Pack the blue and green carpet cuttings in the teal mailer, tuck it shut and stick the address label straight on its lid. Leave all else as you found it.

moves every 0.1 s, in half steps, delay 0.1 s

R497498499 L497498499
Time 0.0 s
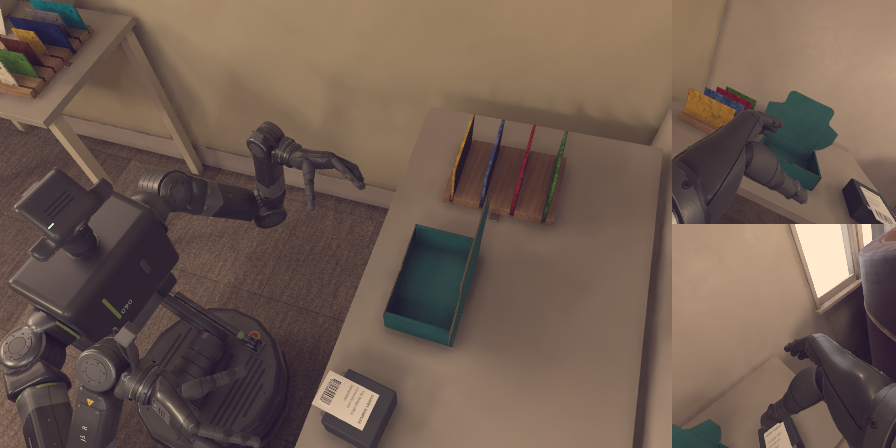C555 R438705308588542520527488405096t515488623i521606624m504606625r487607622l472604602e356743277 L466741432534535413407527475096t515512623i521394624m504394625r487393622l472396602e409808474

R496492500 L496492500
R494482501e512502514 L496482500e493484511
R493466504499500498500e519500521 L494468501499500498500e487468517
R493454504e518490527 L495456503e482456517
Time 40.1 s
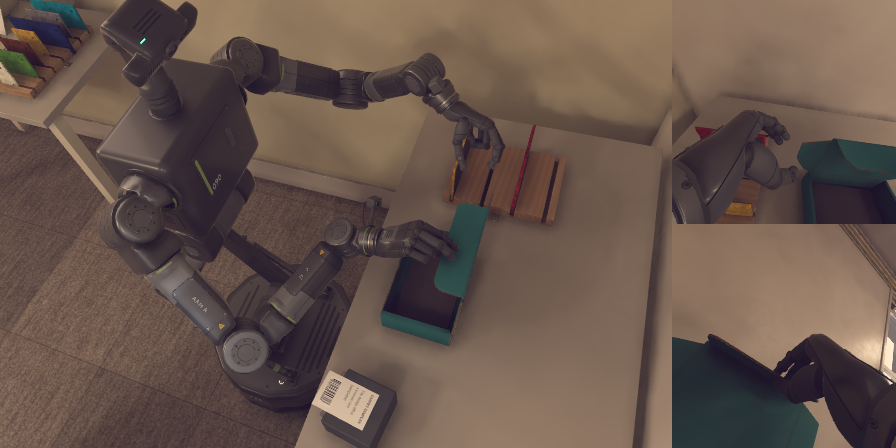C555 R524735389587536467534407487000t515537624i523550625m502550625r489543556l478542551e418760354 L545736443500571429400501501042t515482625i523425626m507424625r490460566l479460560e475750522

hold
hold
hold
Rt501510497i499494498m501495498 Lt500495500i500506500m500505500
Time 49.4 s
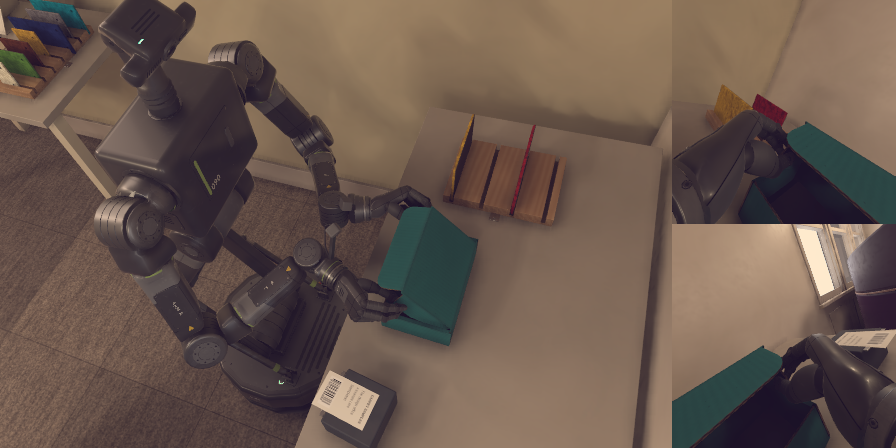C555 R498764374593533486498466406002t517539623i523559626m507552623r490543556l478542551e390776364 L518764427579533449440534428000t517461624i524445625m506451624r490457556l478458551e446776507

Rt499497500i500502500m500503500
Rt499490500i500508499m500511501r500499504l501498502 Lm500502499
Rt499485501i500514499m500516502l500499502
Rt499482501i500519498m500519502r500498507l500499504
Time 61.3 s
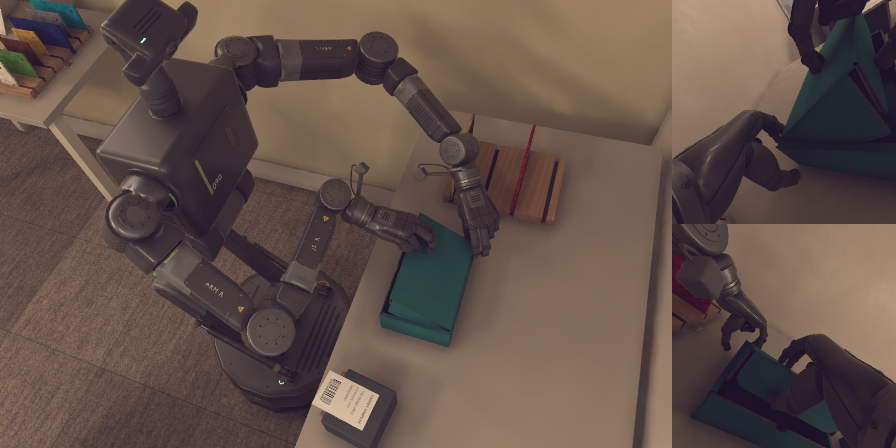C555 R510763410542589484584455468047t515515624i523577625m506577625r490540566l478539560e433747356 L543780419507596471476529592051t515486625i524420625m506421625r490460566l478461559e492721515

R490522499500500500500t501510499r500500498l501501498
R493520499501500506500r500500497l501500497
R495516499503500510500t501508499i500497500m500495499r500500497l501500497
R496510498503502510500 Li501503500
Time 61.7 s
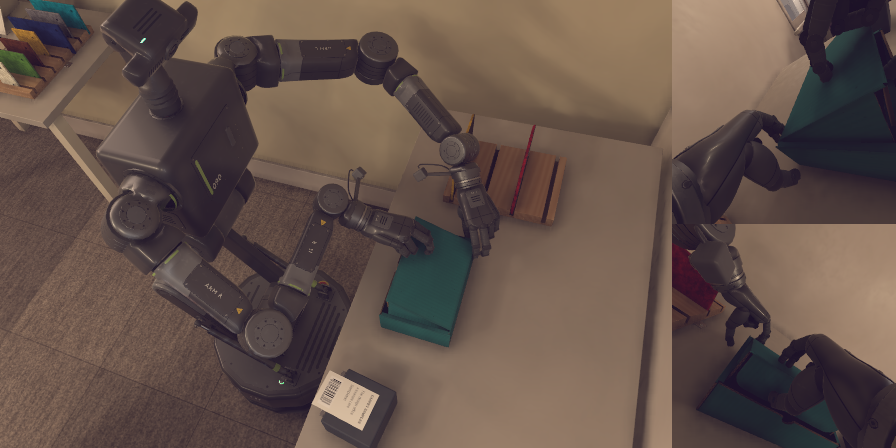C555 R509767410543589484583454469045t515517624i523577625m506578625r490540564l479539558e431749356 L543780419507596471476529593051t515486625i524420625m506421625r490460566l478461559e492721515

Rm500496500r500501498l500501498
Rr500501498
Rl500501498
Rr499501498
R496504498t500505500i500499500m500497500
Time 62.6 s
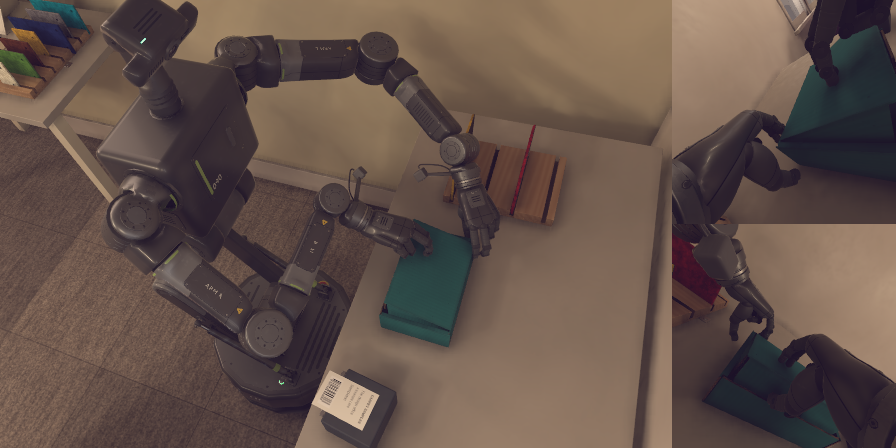C555 R508768411538591486586460468051t515513624i524578625m507580625r490541561l478541555e431749356 L543780419507596471476529592050t515486625i524421626m506421625r490460566l478461559e492721515

R483500503504500511500t500499500i500501500m500501500
R486502503504500511500t500495500i500506500m500504500r500500501l500499501e505496501
R486506503503500510500t500491500i500511500m500510500r500500502l500500502 Li500498501
R486508503502500508500i499511500m499510500r500499503l500500502
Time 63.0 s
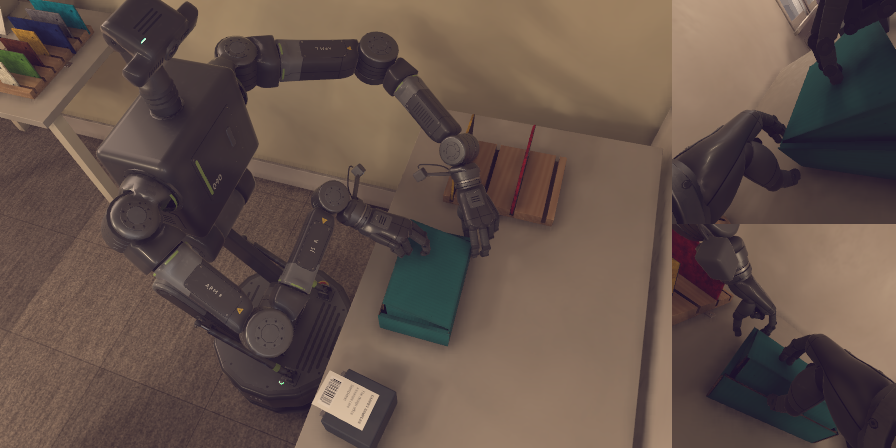C555 R505768411532594488588466467058t515511624i524583625m507584625r490541561l478540556e431749357 L543780419507596472476529593049t515486625i524423625m506421625r490460566l478461559e492721516

R486514503i499509500m499509500r500499503l500500502
R486518503i499505499r500500502
R488524502r500500502l500500501
R489524501500500500500i501500500m500499500l500500501
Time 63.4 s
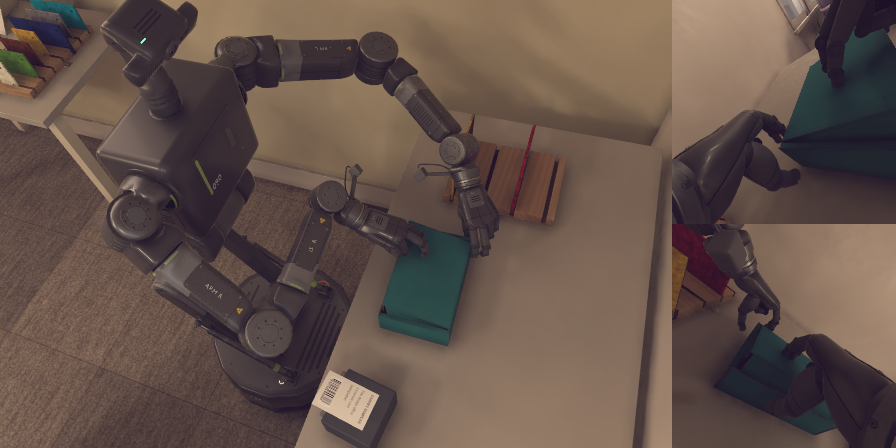C555 R503771412530595489589468467076t515504624i523594625m506596625r491540565l478540558e431750357 L543780419507596472476529593050t515486625i524421626m506421625r490460566l478461559e492721516

R493526499i501498500m500497500
R493526499i501496501m500495501l501499501
R495524499i500496501m500494501l501499501
R495520499i500495501m500493501
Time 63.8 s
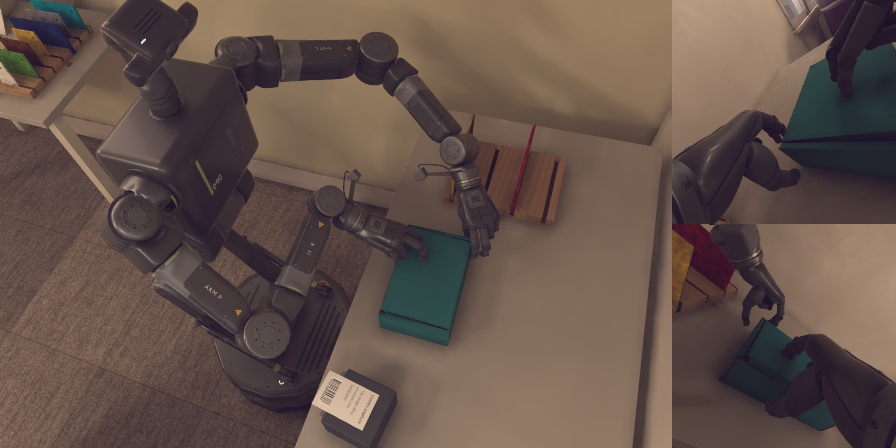C555 R502775413531594488588467467076t515504624i524593625m506596625r491540566l479540559e429752357 L543780419507596472476529593050t515486625i524421626m506421625r490460566l478461559e492721515

R497514499m500492500
R497510499i500496500m500492500
Ri500497500m500492500
Ri500497500m500492500
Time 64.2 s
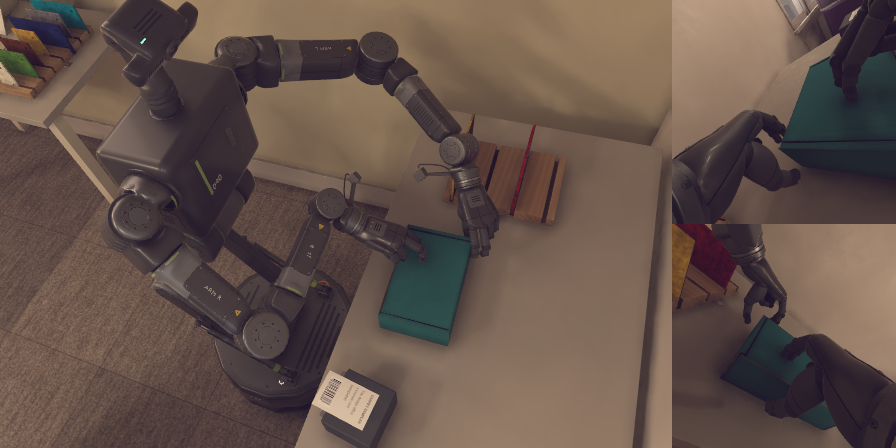C555 R502777412531594488588466467073t515504624i524590625m506594625r491540566l479539559e428753357 L543780419507596472476529593050t515486625i524421626m506421625r490460566l478461559e492721516

Rm500491500
hold
Rm500493500 Lt500499500i500501500
R490500499499500498500t500506500i500493500m500492500 L497494499t500495500i500505500m501504501
R484490496498500492500t500512500i500488500m500488500 L501488502
R473474485495498482500i500488500m500488500e486494476 L505474504t500495500i500506500m500505500e504482502
R462460473490498474500t500511500i500488500m500488500e477490460 L507462505t500495500i500506500m500506500
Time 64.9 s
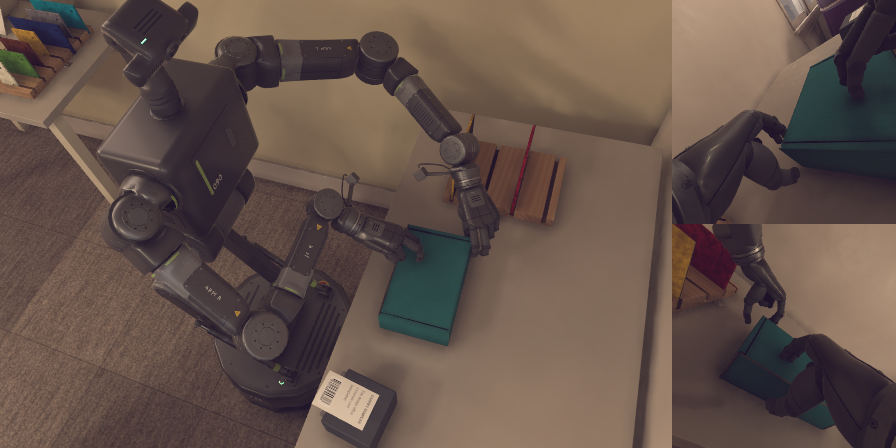C555 R501776412534593487587464468061t515509624i524584625m506587625r491540566l479539559e427753356 L543780419507596472476529593044t515483625i524424626m506423626r490460566l478461559e492720516

R446460453488500470500t500510500i500488500m500488500e462492446 L505450509t499495500i500506500m500506500
R433474435489502472500t500509500i500495500m500488500e443498436 L498444513t499496500i500506500m500505500
R428486421491506475500t500508500i500495500m500495500e428496430 L489436518t500495500i500506500m500506500
R425494416490508478500t500503500m500496500e420490428 L482428522t500495500i500506500m500506500
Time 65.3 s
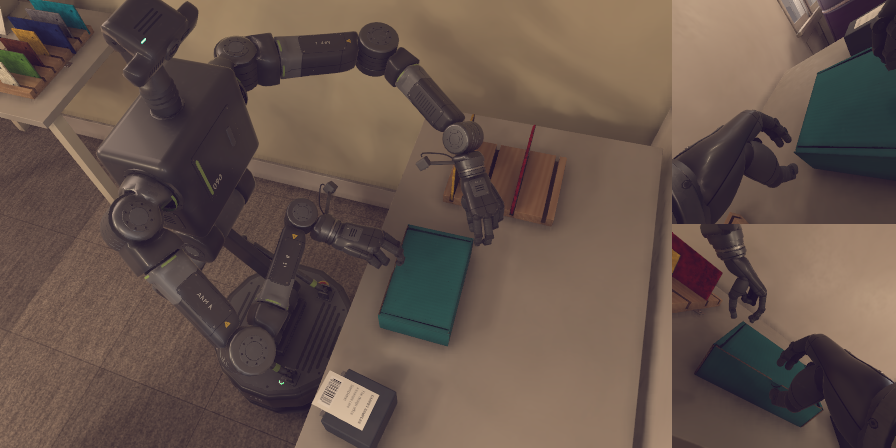C555 R492769404551584481579446471034t515522625i524570626m506572625r491540566l479539559e420752346 L545771421507596472476529593032t515478625i524431626m506430626r490460566l478461559e493715518

R423498413490508478500t500499500i500499500m500499500e412484430 L477430529496500498500t500494500i500506500m500506500
R422500411490506478500t500505499i499496499m500496499l500500499e406478432 L475436537492498498500t500494500i500506500m500506500
R423498413490508478500t499500500i500499500m501500500l500500501e402474436 L472442544486498496500t500494500i500506500m500506500
R421498414490508478500t500506499i500497500m500498500l500500499e401466444 L472446548481498495500t500495500i500506500m500506500
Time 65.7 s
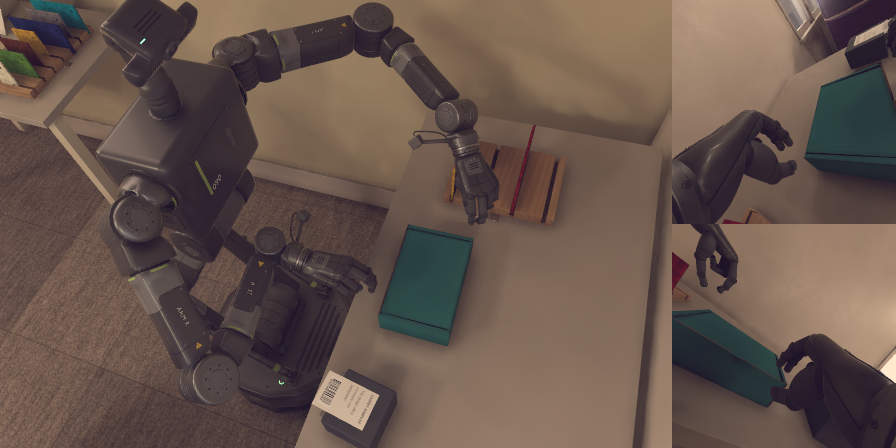C555 R478768386562574473568433472028t515525624i524568625m506568625r491540566l479539559e403749332 L541758426508595469476532592019t515472625i524439626m506437626r490460566l478461559e491707527

R423498413490508478500t500499500i500501500m500500501l500500501e400458449 L474456543482498496500t500494500i500506500m500506500
R424500415490508478500e403454454 L479470532487498498500t500494500i500507500m500506500
R425500414490508478500e408450463 L487482517493498499500t500494499m500506499
R430502413491506480500e416444470 L494492506t500494499i499504499m500506499
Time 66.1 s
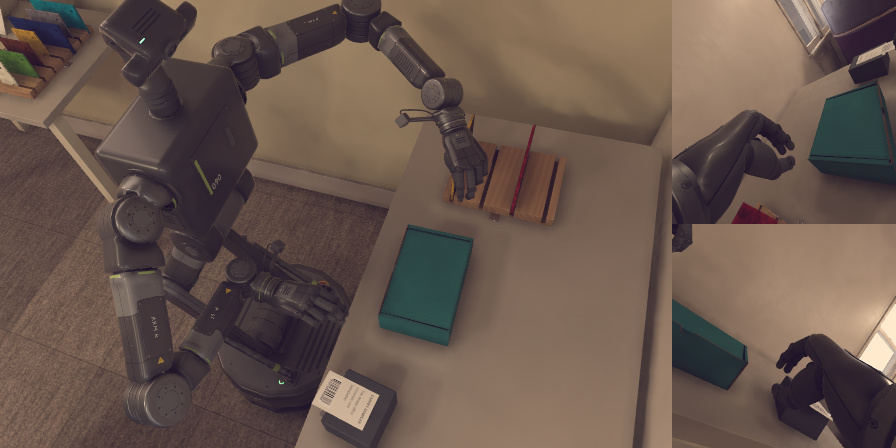C555 R463768369571562465556421474025t515527624i524567625m506567626r491540566l479539560e383741322 L536749434511591459475542587005t515465625i524446626m506444626r490460566l478461559e485707539

R442508414491506480500e429446476 Lt500494499
R456514419492504482500e450456485 Lt500496500m500502500
R475522427490504483500 Lt500499500
R487526433491502484500 Lt500497499i500503499m500503499r500499499l501500499
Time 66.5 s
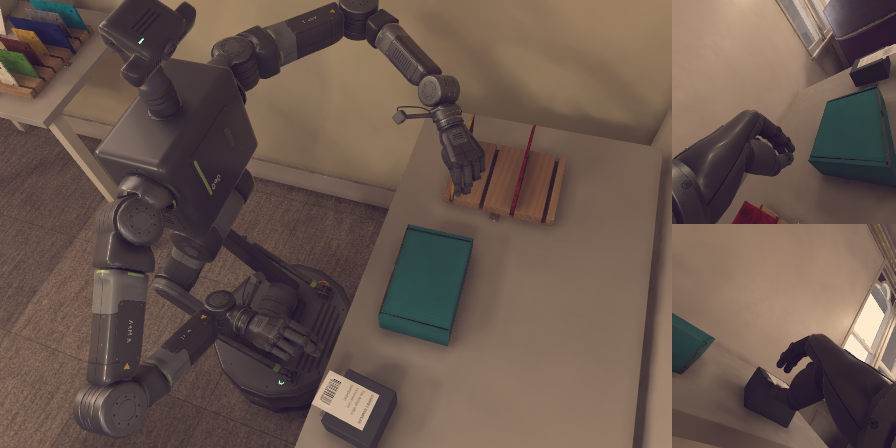C555 R451769352577549459543413477026t515526624i523567625m506567626r491540566l479539560e368731317 L535748435512590458475544586000t515459624i524449625m506449625r490460566l478461559e484707541

R495524447493500488500 Lt500496499r500500497l501500498
R498518460495500491500 Lt501492497i499505498m499504498
R499510478 Lt500496499i499502500m499502499r500500497l500500497
Lr500499498l500499498
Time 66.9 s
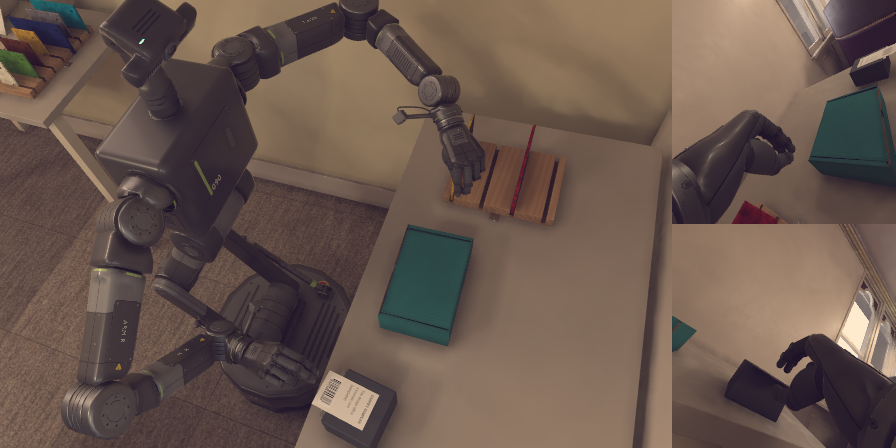C555 R450773341581540457535408481026t515526624i523567625m506567626r491540566l479539560e366729316 L536748435512590458475543587000t515459624i524450625m507450625r490460564l479461557e484707541

Lr500499498
Lr500499498l500499499
hold
Lm500501499r499500500
Lr500500501l501500501
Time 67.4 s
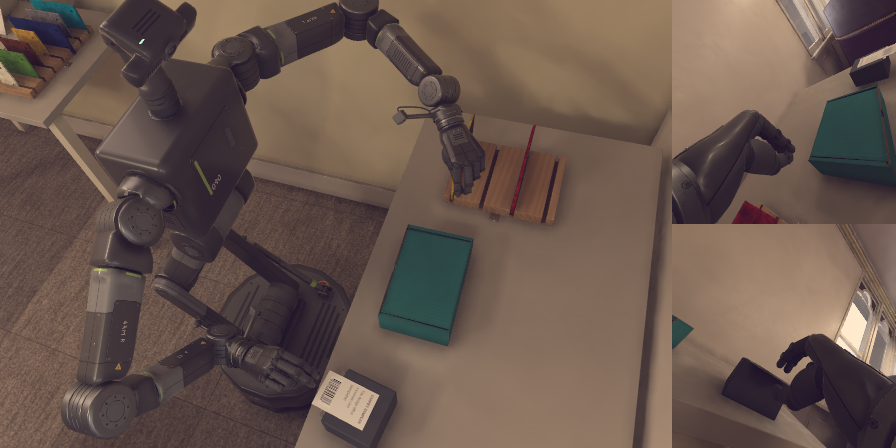C555 R450774339581539456535408481026t515526624i523567625m506567626r491540566l479539560e366729316 L536748435512590458475543587000t515459624i523450626m506450625r490459561l478460555e484707541

hold
hold
hold
Lr500500499
Ll500500499
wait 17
R503498498t500503500i500498500m500496499
R510498494t500504500i500496500m500494499
R519500489
R526500485499502498500t500504500i500496500m500495500
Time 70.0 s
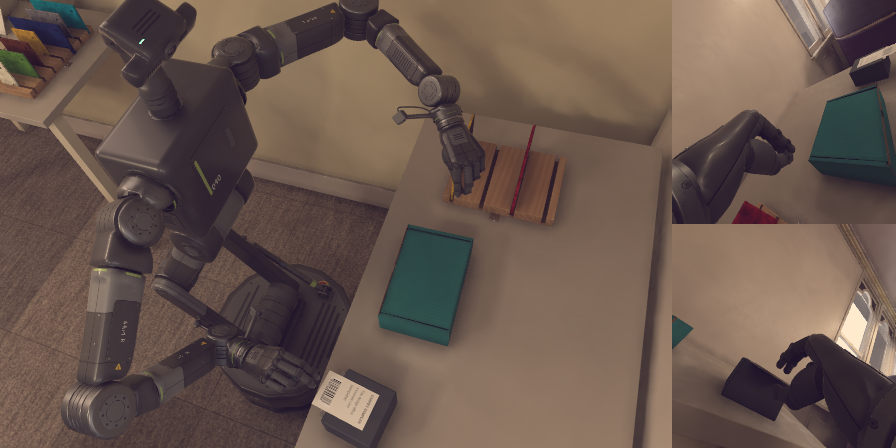C555 R451774339581539456535408481022t515528624i523566625m506564625r491540566l479539560e366729316 L536748435512590458475543587000t515459624i523450626m506450625r490459561l479460555e484707541

R528500484t500503500i500496500m500496500
R526498485t500503500i500496500m500496500
R517498490t500503500i500496500m500496500
R509498495t500504500i500496500m500496500
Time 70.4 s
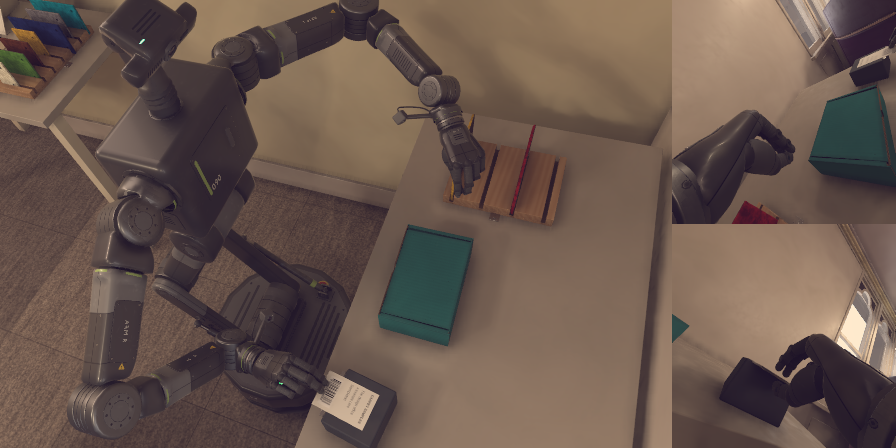C555 R456774336581539456534408482013t515532624i523561625m506559625r491540566l479539560e368729316 L536748435512590458475543587000t515459624i523450626m506450625r490459561l479460555e484707541

Ri500496500m500496500
R501498502t499504500i500496500m500496500
Rt499504500i500496500m500496500
Rt500504500i500495500m500501500
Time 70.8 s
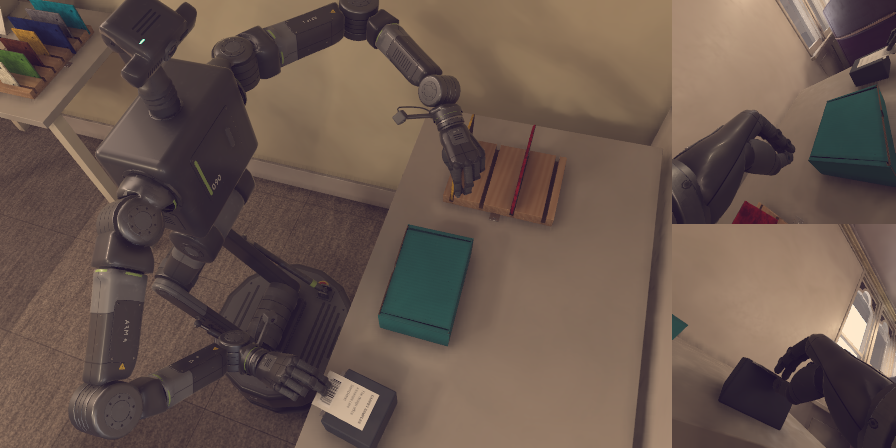C555 R457774335581539456534408482004t515536624i524556625m506554625r491540566l479539560e368730316 L536748435512590458475543587000t515459624i523450626m506450625r490459561l479460555e484707541

Rt500504500i500495500m500501500
R500498500t500502499i500499499m500498499
R500492500t501507497i499497498m500494498r499500499l500500498
R500486500t502513495i498495497m499492497r500500497
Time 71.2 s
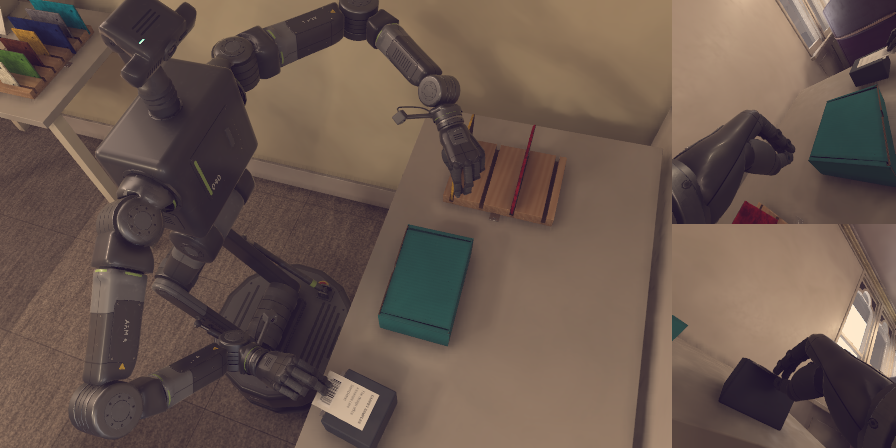C555 R457774335581539456534408482001t515538625i524553626m506554625r491540566l479539560e368730316 L535748435512590458475543587000t515459624i523450626m506450625r490459561l479460555e484707541

R500478500501500502500t502513495i498494497l501500497
R500472500502500503500r500500497
R502466499503500505500r500500497l501501497 L498498501499500498500
R502464499504500507500m500494497
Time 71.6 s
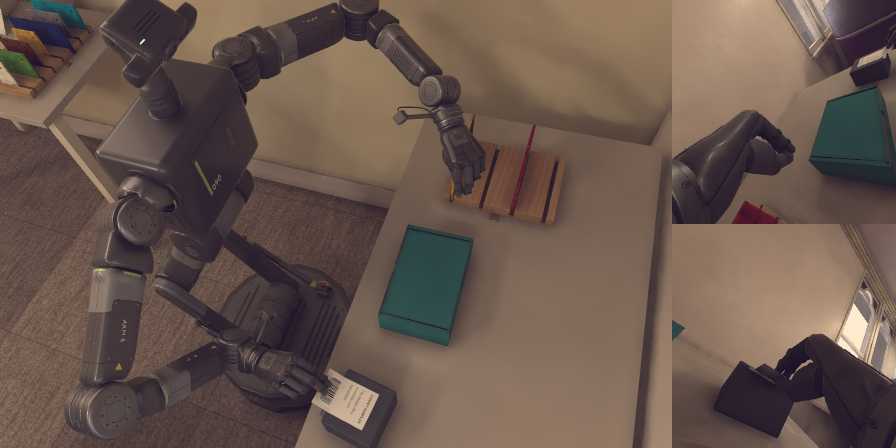C555 R458770335580540456535408481000t515541623i523553624m506552625r490540563l479539557e367727315 L536749435512590458475543587000t515459624i523450626m506450625r490459561l479460555e484707541

R503462498504500507500t501510497i499494498r500500497l500500498 L499498503
R505458497504500507500r500500497l500500498
R506450499503500505500
R506446503r500501497l500501498
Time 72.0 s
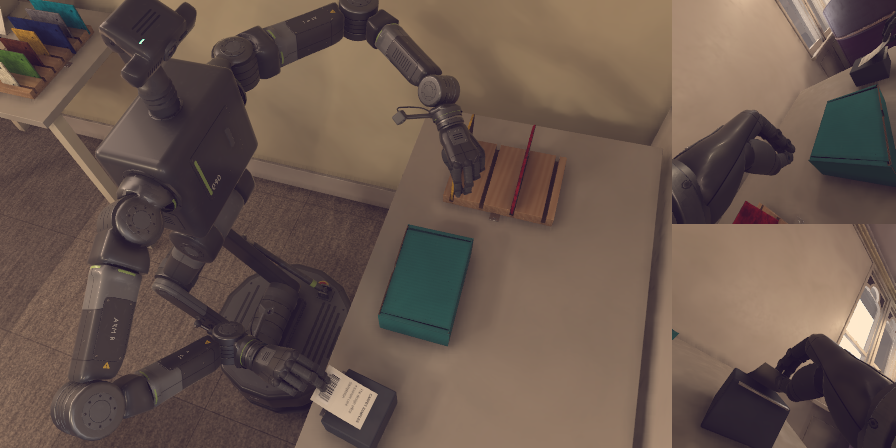C555 R458763334578545457539411478000t515541623i523553625m506552625r490540560l479540554e364722314 L536748435512590458475544586000t515459624i523450626m506450625r490459561l479460555e484707541

R514450517501498502500
R528458533500496500500
R549472557500494500500r499501499l500501498e550528499
R563484575500494500500e579548506 L500498500
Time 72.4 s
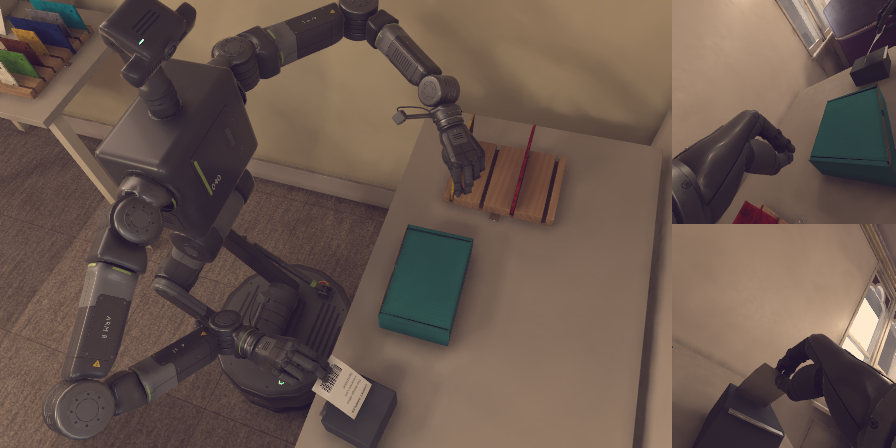C555 R461754337578547458541412478000t515541623i523553625m506552625r491541557l479541552e363718313 L536748435512590458475544586000t515459624i523450626m506450625r490459561l479460555e484707541

R572492586500492500500
R574496589500492500500r500502499
R574496589500492500500
R574496589500492500500e601554537
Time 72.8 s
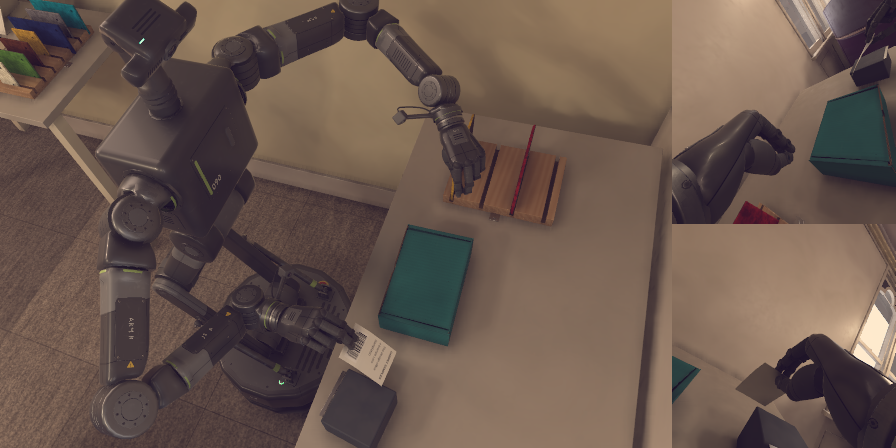C555 R475752353580547462542412480000t515541623i523553625m506552625r490542556l478541551e380729316 L536748435512590458475544586000t515459624i523450626m506450625r490459561l479460555e484707541

R571494588500492500500e600544542
R572496590500492500500e597540549
R573494587500492500500e591536554
R573496587500492500500e588530558
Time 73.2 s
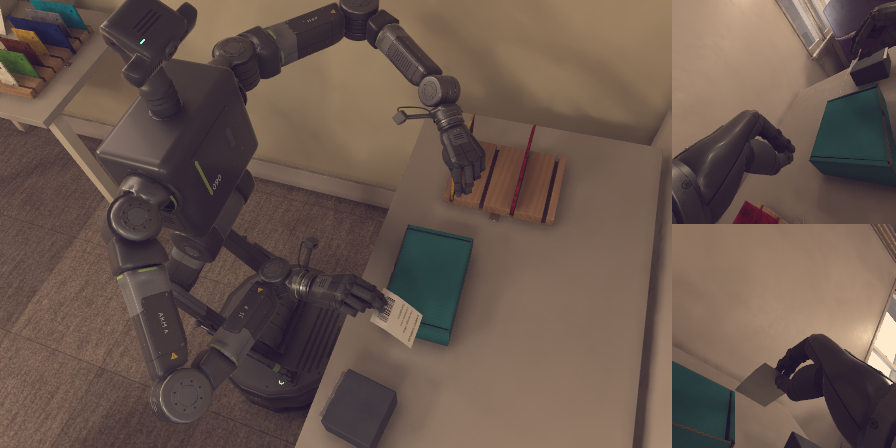C555 R490752371582547466544412482000t515541623i523553625m506552625r490543556l478541551e400739324 L536748435512590458475544586000t515459624i523450626m506450625r490459561l479460555e484707541

R566498584499492498500e580524560
R557500580e571520561
R544504569500496500500e555518556
R531508558e542518550
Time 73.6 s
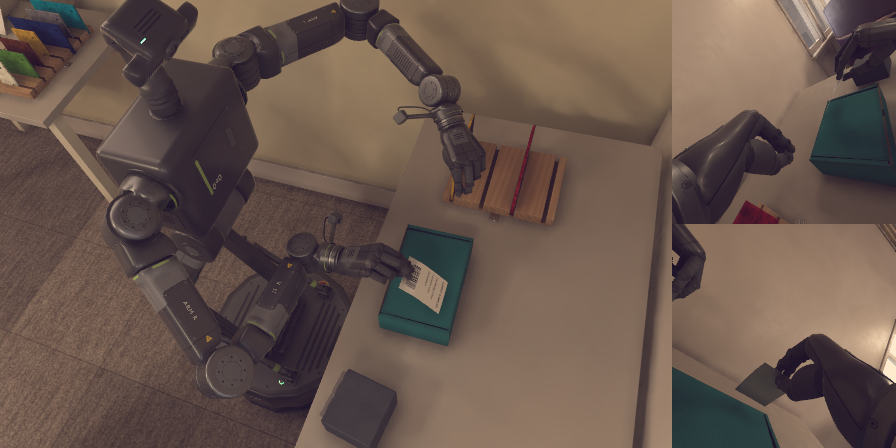C555 R504751388583546470544411485000t515541623i523553625m506552625r490543556l478541551e416745336 L536748435512590458475544586000t515459624i523450626m506450625r490459561l479460555e484707541

R519510545502498499500e528514537
R510506529
R502502512
hold
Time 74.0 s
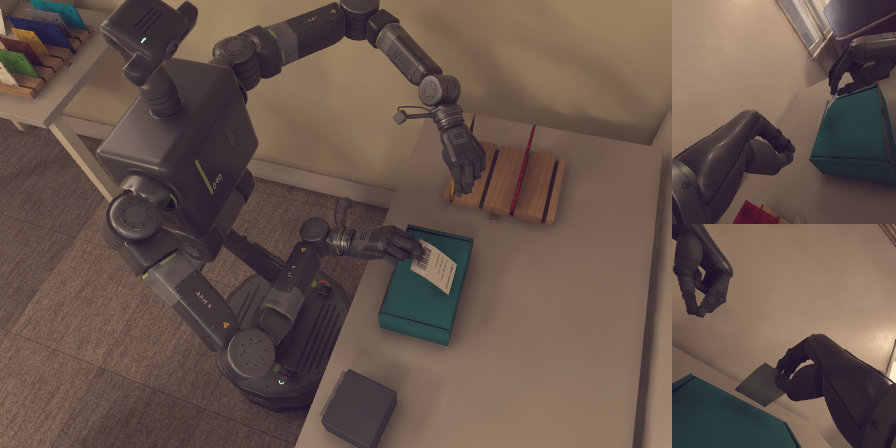C555 R509753398584547471544411485000t515541623i523553625m506552625r490543556l478541551e423747345 L536748435512590458475544586000t515459624i523450626m506450625r490459561l479460555e484707541

hold
hold
hold
Rt500509496i499495498m499493496
R496496498
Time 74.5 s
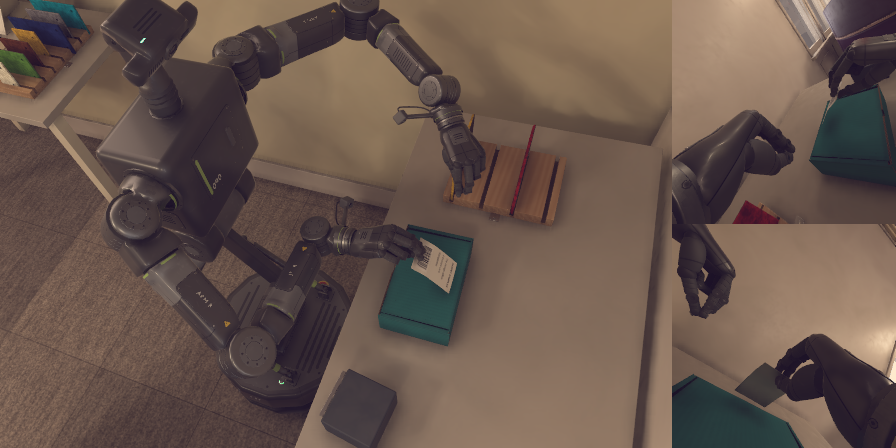C555 R510754399584547471544412485000t515541623i523553625m506552625r490543556l478541551e423748345 L536748435512590458475544586000t515459624i523450626m506450625r490459561l479460555e484707541

hold
hold
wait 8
R499504498498498501500
R499512498497496502500 L497500495
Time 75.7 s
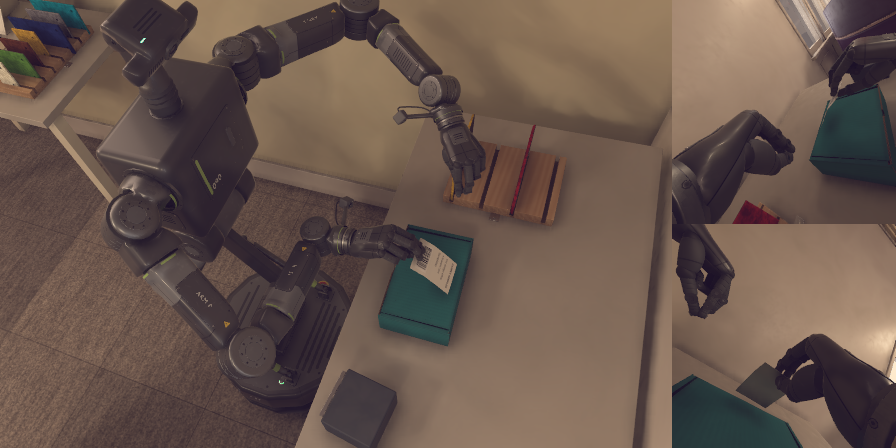C555 R509753398584547471544411485000t515541623i523552625m505552625r490543556l478541551e423748345 L536748435512590458475544586000t515459624i523450626m506450625r490459561l479460555e484707541

R498522497495494503500 L494506481
R495526499495494503500 L490516462500502500500
R489528501 L486526434500504500500
R483528503 L482536416500504500500
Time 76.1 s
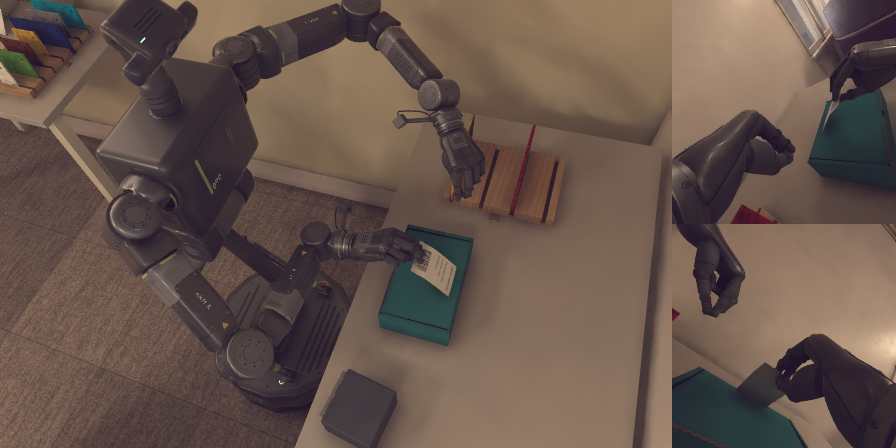C555 R509757398584547472546412489000t515541623i523552625m505552625r490543556l478541551e421748344 L535750432512590458476544586000t515459624i523450626m506450625r490459561l479460555e485707538

R481528504502500503500 L481540405500506500500e533508428
R483526503501500506500 L480540408e532506422
R486526503502500508500 L478538409501504497500e528506420
R489522501503500510500 L475538415e522504425
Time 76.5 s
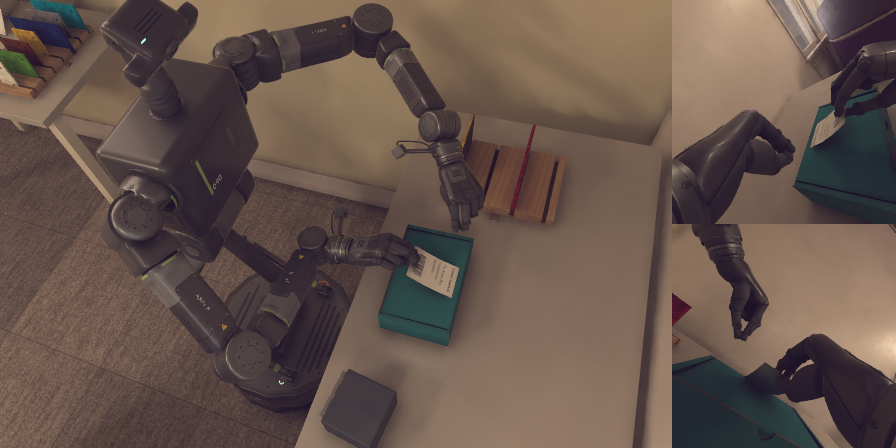C555 R507763399583549473548413489000t515541623i523552625m505552625r490543556l478541551e419751344 L532758414510590457478544587000t515459624i523450626m506450625r490459561l479460555e492710525

R492518502505500509500 L473538424e518498427
R494510501503500505500 L472538431e514490432
R497504502 L476536445e511490438
L481536463e507500452
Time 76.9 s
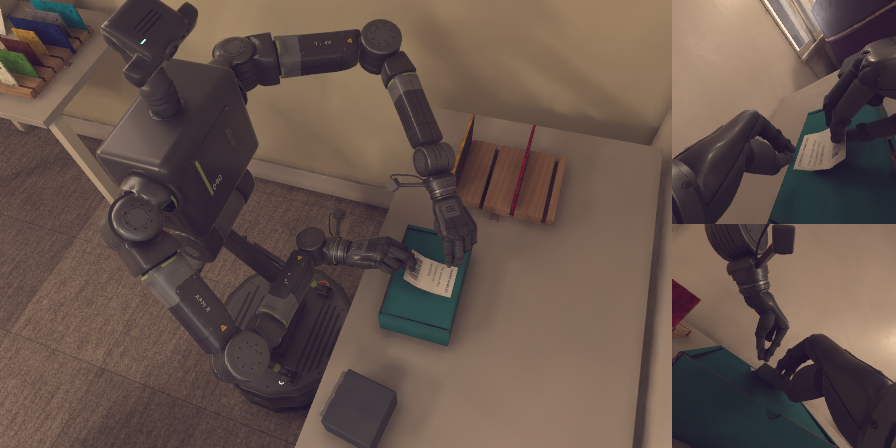C555 R505767400580554474553416487000t515541623i523552625m505552625r490543556l478541551e418752345 L528766399510590458480544588000t515459624i523450626m506450625r490459561l479460555e495709510

L490532483e501514474
R498498501501500502500 L493528495e499518489
R500500500500500504500 L490522503t501494498i499504498m500504498e501502493
R500504500501500506500 L484522504t502487495i498508497m500508497e506480490
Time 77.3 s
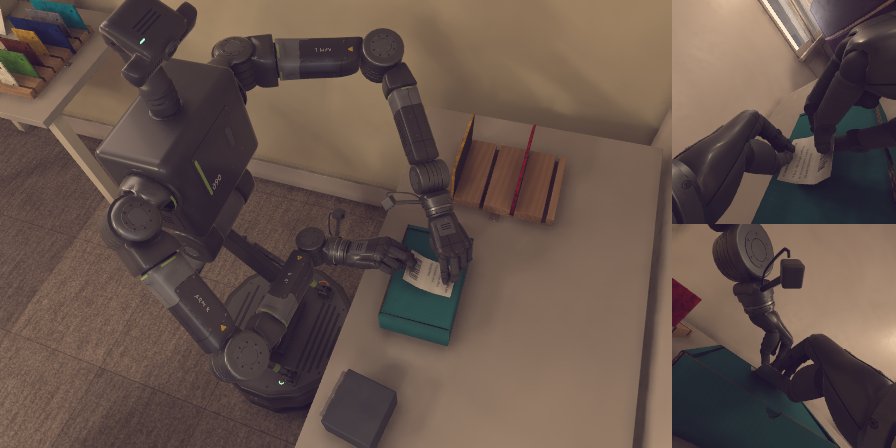C555 R505768400580555474553416487000t514541623i523552625m505552625r490543556l478541551e418751345 L525771393511590457480544587000t515457624i524449626m506449625r490459561l479460555e496710504

R501502497502500508500 L472518504501502502500t503483492i497511495m499511494r500499498l500500498e507448475
R499504498503500510500 L463516507t503485493r500500497e505430472
R499506498503500510500 L464516514t503487493m498511494r500500497e503442473
Re505492497 L465516515r499499497l500499498e501460481
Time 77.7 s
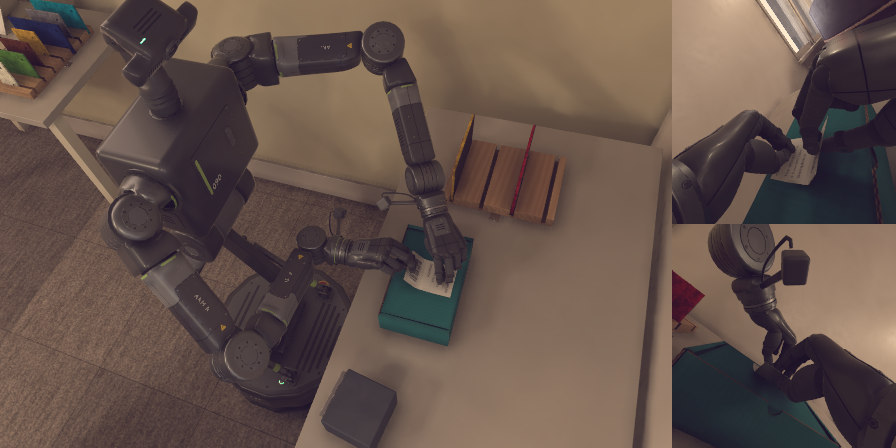C555 R505769400576559475558420486000t515541623i523552625m505551625r490543556l478541551e419751344 L522773394511589456480546587000t514452622i524450625m505448625r490459559l479460554e497701501

Rt499509497i499494498 L475518512e500482488
Lt503487495m502511495e501500493
R498500501501500502500 Lr500499499l500499499
L491518505t503487495
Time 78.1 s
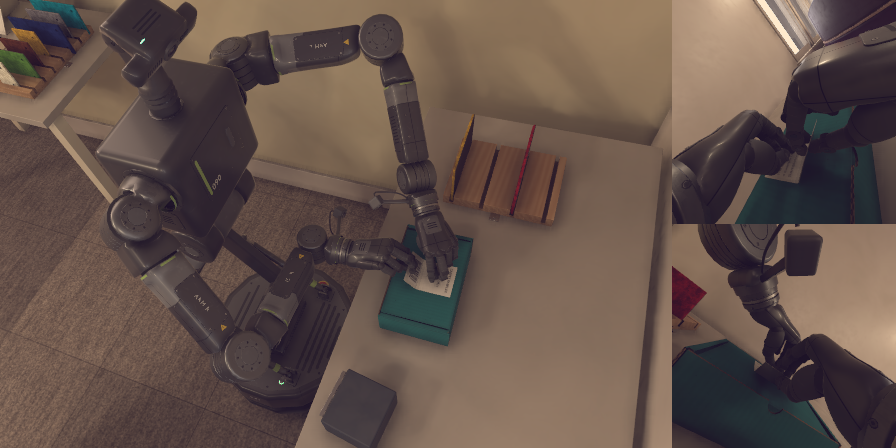C555 R505769400575561475559421485000t514541623i524552625m505551624r490543556l478541551e419750344 L519773395511589455480546587000t514452621i524450625m503449625r490458557l478459552e497695498

hold
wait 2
R500500500
hold
hold
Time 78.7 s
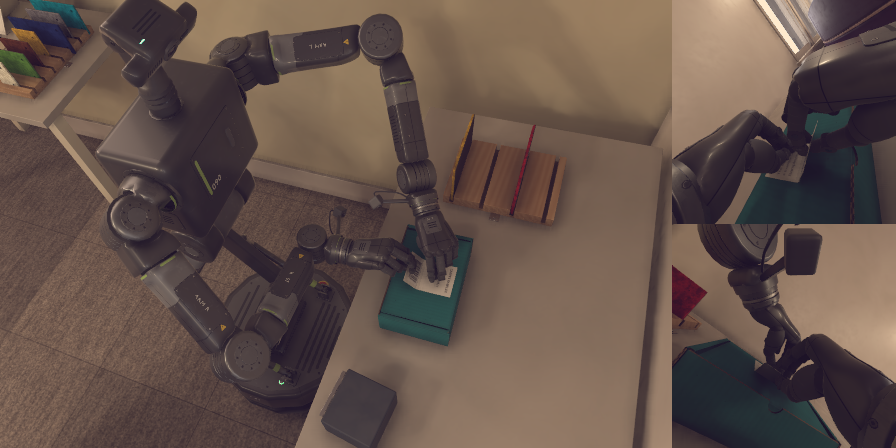C555 R505770400575562476560421485000t514541623i524552625m505551624r490543556l478541551e419750344 L519773395511589455480546587000t515451622i524450625m506449625r490457556l478458551e497695498

Rt500505499i499497499m500497499
Rt501500500i500500501m500499500
Rt500499500i500501500m500501500
Rt500498500i500502500m500502500
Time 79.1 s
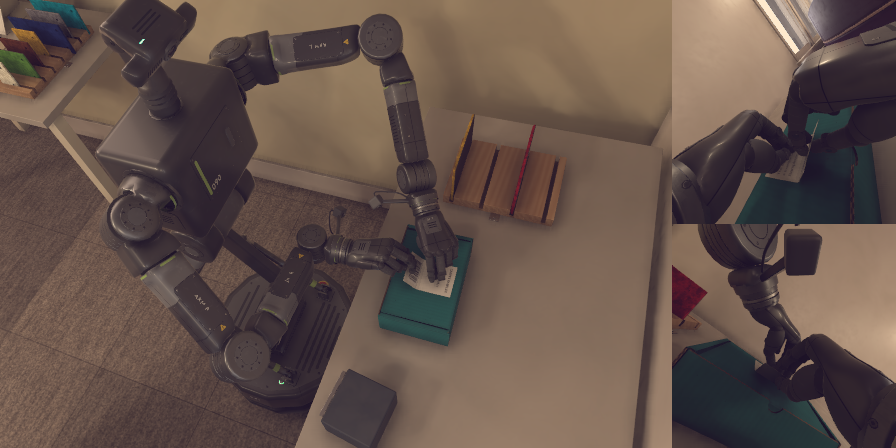C555 R505770400575562476560421485000t514540624i524553626m506552625r490543556l478541551e419750344 L519773395511589456480546587000t515451622i524450625m506449625r490457556l478458551e497695498

R500500500t500498500i500503500m500503500
Rt500497500i500503500m500503500
Rt501492501i500506500m500507500r500498504l500499503
Rt501491501i500506500r500499504
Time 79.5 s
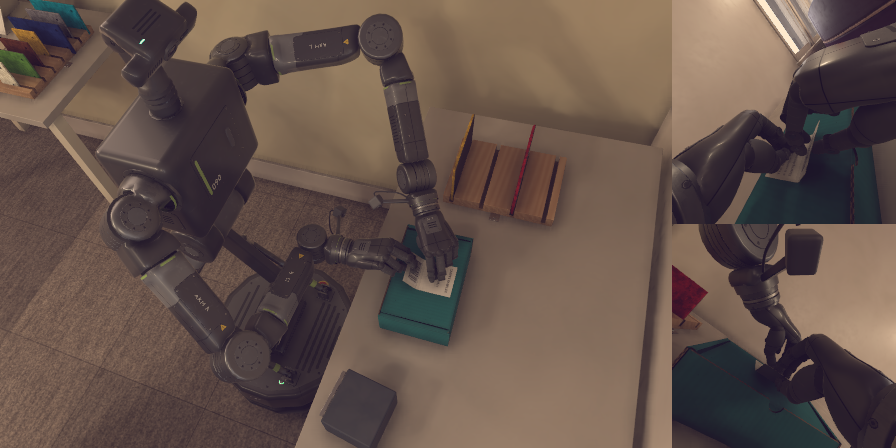C555 R505770400575562476560421485002t514538623i524556625m506555625r490543556l478541551e419751344 L519773395511589455480546587000t515451622i524450625m506449625r490457556l478458551e497695498

Rt501490501m501505500r500498507l501498506
Rt501493501l500499504
Rt501495500r500500504l500500502
R498498501r500500502l500500502
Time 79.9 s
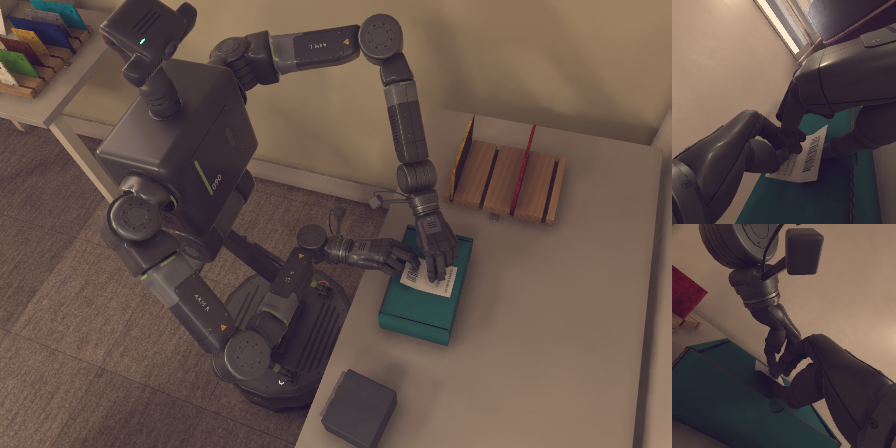C555 R505770400575562476560421485017t515529624i524561625m506561625r490541563l478539556e419751344 L519773395511589455480546587000t515451622i524450625m506449625r490457556l478458551e497695498

R496500500t501498501r500500502
R494500501
R492500502t501499501r500500502l500500502
Rt501499501r500499501
